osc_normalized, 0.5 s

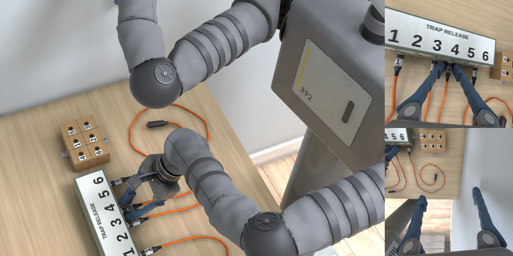R 268 -454 1101, 0 0 -100, 0 -100 0, 124. L 471 -172 817, 47 -21 -86, -18 -97 14, 24. Camera 798 433 2083, -37 -46 -81, -82 57 5

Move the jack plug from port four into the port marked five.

[0.000, 0.000, 0.000, 0.000, 0.000, 0.000, -1.00, -0.002, -0.001, -0.005, 0.000, 0.000, 0.000, 1.00]
